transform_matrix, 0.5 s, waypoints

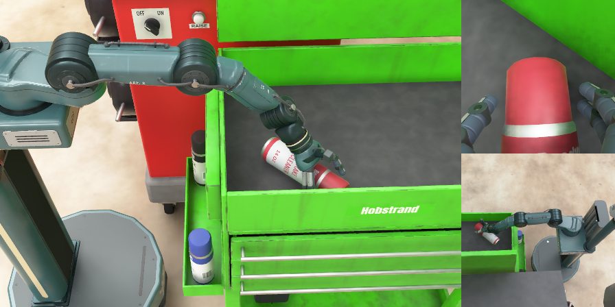R 742 -107 861, 56 -36 -75, -67 -72 -17, 79, tips 0 -47 122, 10 46 123, -10 46 123. Camera 487 -829 1856, 1 64 -77, 100 -3 -1
matrix: 0.479 -0.674 0.563 0.742 -0.596 -0.720 -0.356 -0.107 0.645 -0.165 -0.746 0.861; gripper: 0.079; thumb: 0.000 -0.047 0.122; index: 0.010 0.046 0.123; middle: -0.010 0.046 0.123

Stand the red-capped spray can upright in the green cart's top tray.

matrix: 0.478 -0.672 0.566 0.745 -0.595 -0.721 -0.355 -0.108 0.646 -0.167 -0.745 0.856; gripper: 0.067; thumb: 0.000 -0.040 0.122; index: 0.010 0.041 0.123; middle: -0.010 0.040 0.123
